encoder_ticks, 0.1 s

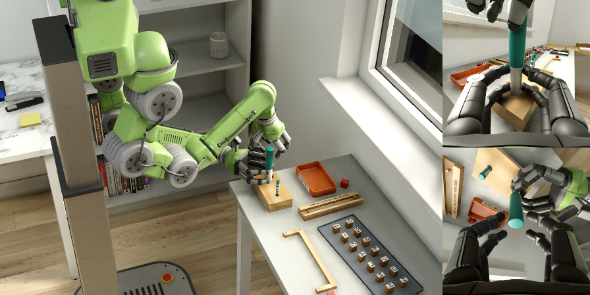R joints -15 -30 70 80 144 125 27, 474 -60 161, 27 21 -94, -60 80 0, 35, tips 18 -26 147, 18 25 147, -18 25 147, -18 -25 147. L joints -15 -17 9 80 124 -51 -14, 457 -69 67, 58 -82 0, -82 -58 0, 12, tips 18 14 145, 18 -14 145, -18 -14 145, -18 14 146. Torso joints 726. Base. Camera -183 -1490 1382, 25 75 -61, 95 -33 -1
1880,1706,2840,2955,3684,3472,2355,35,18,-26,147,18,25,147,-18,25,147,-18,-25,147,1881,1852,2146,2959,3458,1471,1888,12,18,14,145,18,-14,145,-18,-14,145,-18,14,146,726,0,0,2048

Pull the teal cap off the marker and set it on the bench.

1883,1700,2840,2961,3685,3472,2352,35,18,-26,147,18,26,147,-18,26,147,-18,-26,147,1881,1851,2146,2960,3456,1471,1890,0,18,-19,123,18,32,110,-18,32,110,-18,-33,109,726,0,0,2048
